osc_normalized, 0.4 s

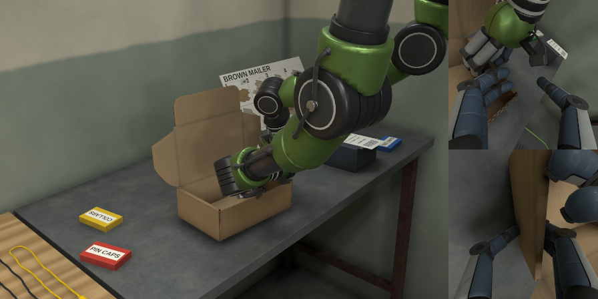R 496 -125 30, 13 37 -92, 16 91 39, 7, tips 0 -13 144, 12 11 144, -12 11 144. L 409 -113 105, 26 -86 -43, -82 -43 37, 41, tips 0 31 145, 12 -30 147, -12 -23 145. Base. Camera -101 785 575, 57 -73 -38, -80 -60 -5

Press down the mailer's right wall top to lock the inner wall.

[0.000, 0.000, 0.000, 0.000, 0.000, 0.000, 1.00, 0.000, 0.000, 0.000, 0.000, 0.000, 0.000, 0.000, 0.000, 0.000, -0.002, 0.002, -0.036, 0.000, 0.000, 0.000, 0.25, 0.000, 0.000, 0.000, 0.000, 0.000, 0.000, 0.000, -0.034, 0.008, 0.000, 0.000, 0.000]
